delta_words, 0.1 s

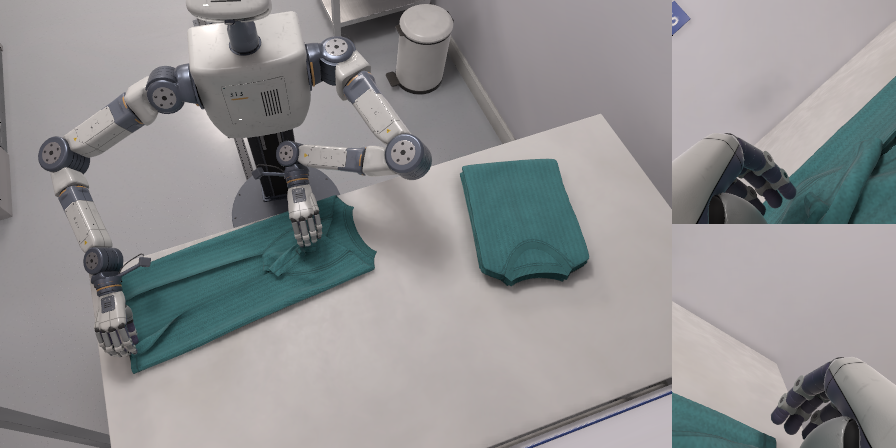R -555 1287 343, 22 79 -57, 15 -61 -78, 26, tips 15 27 125, 21 68 126, 5 67 126, -13 69 122, -29 71 110. L -137 1275 627, 11 86 -49, -13 50 86, 30, tips 15 -25 124, 21 -69 126, 4 -71 127, -14 -69 122, -29 -73 110. Base. Camera 1333, -3 89 46, 100 4 0

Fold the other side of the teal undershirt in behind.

R up 1 tipaway 5 tipleft 3 open 17t500491499i500507499m499508500r501506499l501506499 L right 0 tipaway 4 tipleft 2 open 12t500506500i500494499m500495498r501494499l502496499 B500500500
